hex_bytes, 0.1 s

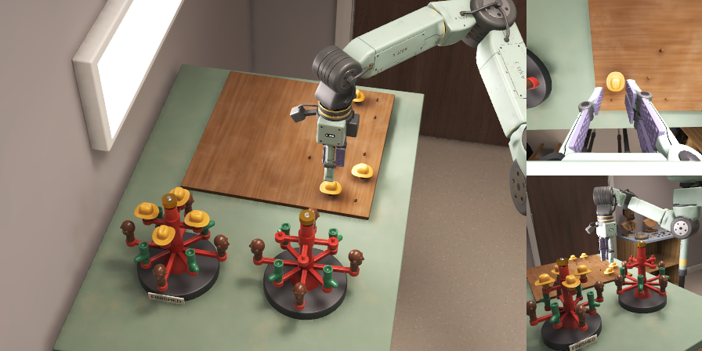R 118 1225 1237, 0 100 0, 24 0 97, 36. Base. Camera 1320, -1 71 70, 100 2 0

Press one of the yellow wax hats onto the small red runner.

804803806800800800B23800800800
